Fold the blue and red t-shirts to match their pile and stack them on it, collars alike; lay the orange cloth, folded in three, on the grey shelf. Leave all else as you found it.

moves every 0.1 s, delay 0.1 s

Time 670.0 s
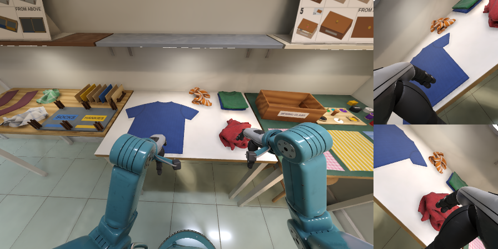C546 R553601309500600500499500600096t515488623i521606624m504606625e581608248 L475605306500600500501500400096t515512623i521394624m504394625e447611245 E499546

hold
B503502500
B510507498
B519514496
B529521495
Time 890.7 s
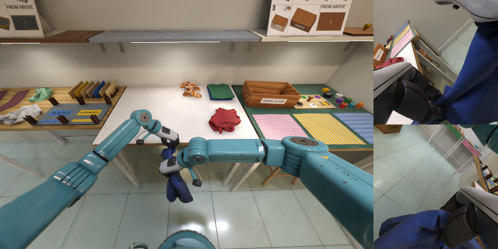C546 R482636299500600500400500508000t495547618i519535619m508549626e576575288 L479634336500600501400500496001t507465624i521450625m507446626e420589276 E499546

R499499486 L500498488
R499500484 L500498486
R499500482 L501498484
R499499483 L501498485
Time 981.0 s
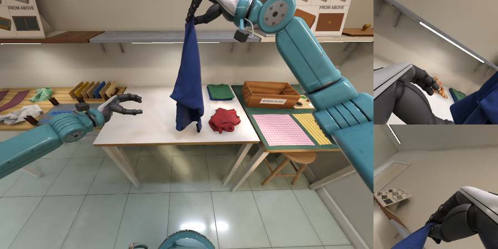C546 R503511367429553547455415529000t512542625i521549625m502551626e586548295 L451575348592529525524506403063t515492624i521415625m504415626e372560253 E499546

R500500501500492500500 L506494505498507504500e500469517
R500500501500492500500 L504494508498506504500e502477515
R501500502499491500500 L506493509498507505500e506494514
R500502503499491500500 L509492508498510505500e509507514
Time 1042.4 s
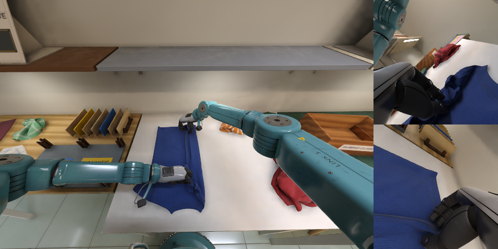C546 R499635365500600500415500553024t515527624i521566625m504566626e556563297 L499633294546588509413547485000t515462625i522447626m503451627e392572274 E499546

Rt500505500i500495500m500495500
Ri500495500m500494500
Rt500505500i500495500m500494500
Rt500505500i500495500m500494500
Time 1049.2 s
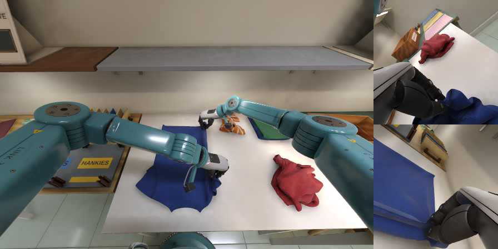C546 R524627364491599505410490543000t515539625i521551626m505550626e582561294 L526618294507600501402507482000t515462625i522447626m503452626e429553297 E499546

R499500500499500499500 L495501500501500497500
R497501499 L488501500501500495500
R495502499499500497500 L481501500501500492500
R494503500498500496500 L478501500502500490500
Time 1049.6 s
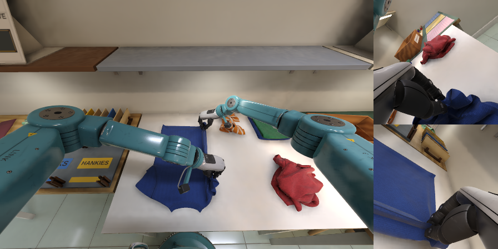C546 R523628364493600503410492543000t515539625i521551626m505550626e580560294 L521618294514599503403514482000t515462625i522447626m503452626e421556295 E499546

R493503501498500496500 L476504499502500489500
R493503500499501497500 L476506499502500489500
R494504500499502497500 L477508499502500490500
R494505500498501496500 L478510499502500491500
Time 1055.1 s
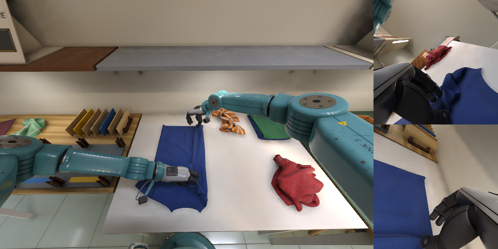C546 R510622365500600500423500564031t515524624i521570626m504570625e572549299 L501633292541591504409541492022t515472624i521436626m504434625e397565282 E499546

Lt500496500i500506499m500504500
Li500505500m500504500
Lt500497500i500504500m500505500
Lt500496500i500504500m500505500
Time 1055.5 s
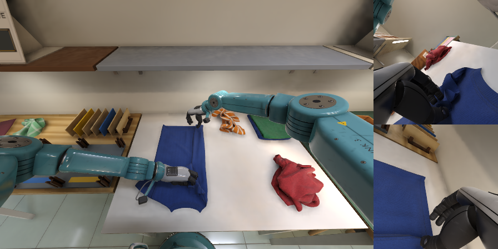C546 R510622365500600500423500564031t515524624i521570626m504570625e572549299 L501633292541591504409541492013t515468624i521442625m504439625e397565282 E499546

Li500505500m500505500
Lt500496500m500505500
Lt500496500i500505500m500505500
Lt500495500i500506499m500505500
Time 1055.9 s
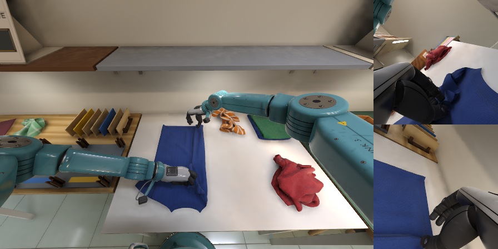C546 R510622365500600500423500564031t515524624i521570626m504570625e572549299 L501633292541591504409541492004t515464624i521446626m504445625e397565282 E499546

Lt500495500i500506499m500505500
Lt500494500i500506499m500505500
Lt500493500m500506500
Lt500494499i499504499m500502499
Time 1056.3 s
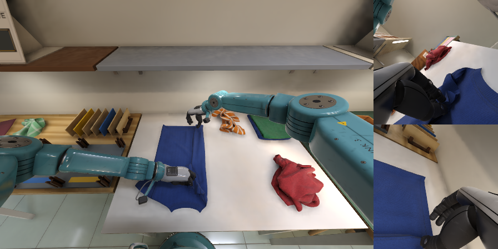C546 R510622365500600500423500564031t515524624i521570626m504570625e572549299 L501633292541591504409541492000t515463626i522448626m504450626e397565282 E499546

L500501500t501482494i498511496m501506497
Lt503470487i497519491m501509494
Lt505463482i497524488m501512493
hold
hold
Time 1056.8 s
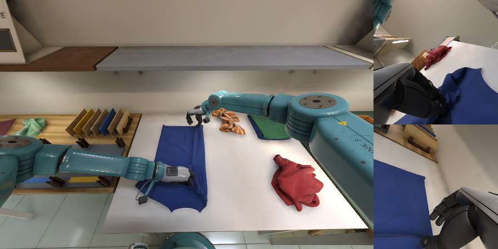C546 R510622365500600500423500564031t515524624i521570626m504570625e572549299 L501633292541591504409541492000t515461626i522449626m505452625e397565282 E499546

Lt504465483
hold
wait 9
L498499500
L494497500
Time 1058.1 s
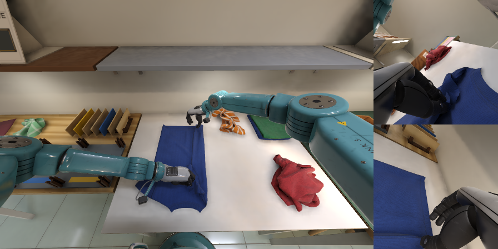C546 R510622365500600500423500564031t515524624i521570626m504570625e572549299 L501633292541591504409541492000t515461626i522449626m507452625e397565282 E499546

L491496501
L489496501
L487497501
L486499500
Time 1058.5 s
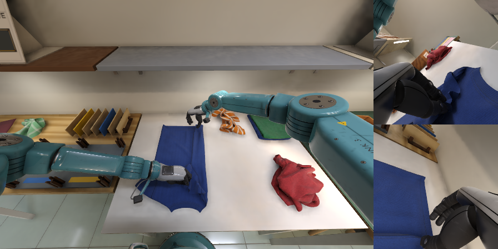C546 R510622365500600500423500564031t515524624i521570626m504570625e572549299 L496631292541591504409541492000t515461626i522449626m507452625e394561281 E499546

L487501501
L487503501
L490503501
L493502501
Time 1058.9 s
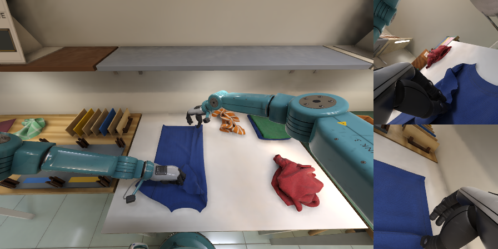C546 R510622365500600500423500564031t515524624i521570626m504570625e572549299 L491632292541591504409541492000t515461626i522449626m507452625e391558279 E499546

hold
L499501500
hold
hold
L500500501
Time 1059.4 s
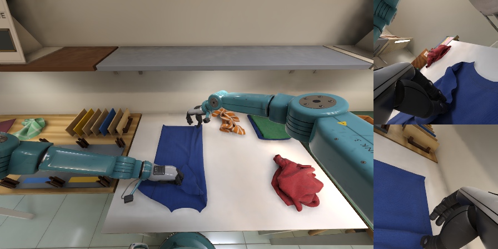C546 R510622365500600500423500564031t515524624i521570626m504570625e572549299 L490633293541591504409541492000t515461626i522449626m507452625e391558279 E499546

L499500503500500501500
L499500505
L499500506500500502500
L499501506
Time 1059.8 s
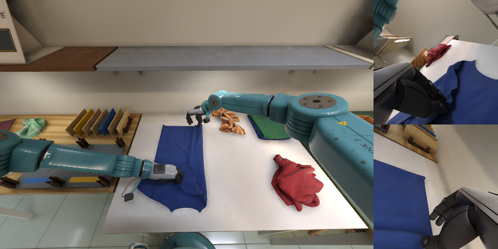C546 R510622365500600500423500564031t515524624i521570626m504570625e572549299 L490633294539592504408539492000t515461626i522449626m507452625e392556281 E499546

L499501506500500502500
L500501505
L500500503
L499500502
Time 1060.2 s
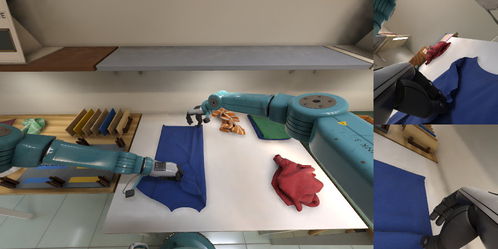C546 R510622365500600500423500564031t515524624i521570626m504570625e572549299 L489633296538593504408538492000t515461626i522449626m507452625e393555282 E499546

hold
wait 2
Lt503469485i497520490m498509494
Lt501487494i499504497m497498498
Lt500509499i499486500m497483500
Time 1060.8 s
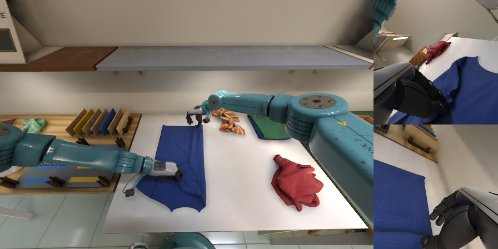C546 R510622365500600500423500564031t515524624i521570626m504570625e572549299 L489633297538593504408538492000t515461625i522449626m508451625e393555282 E499546

Lt500517499i500485499m497476502
Lt500520499i499480499m498480500
Lt500513500i500487500m499490500
Lt500505500i500493500
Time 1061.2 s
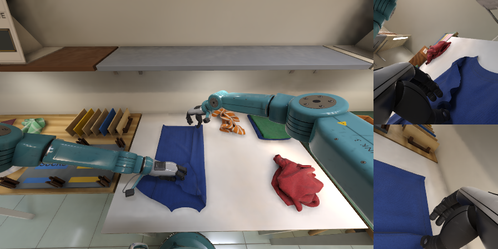C546 R510622365500600500423500564031t515524624i521570626m504570625e572549299 L489633297538593504408538492034t515478624i521429625m504428625e393555282 E499546

Li500499501
Lt500500501
L500500500i500501500
L500499500
L500498500
L499497500
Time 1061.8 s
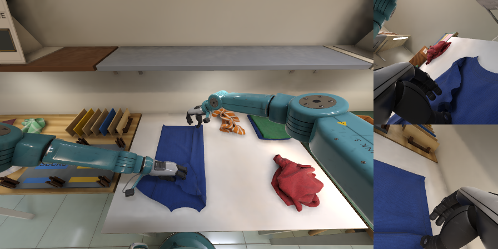C546 R510622365500600500423500564031t515524624i521570626m504570625e572549299 L489633297537593504408538492035t515478625i521429625m504428625e393554283 E499546

L498496500
L497494500
L496492499
L495488500
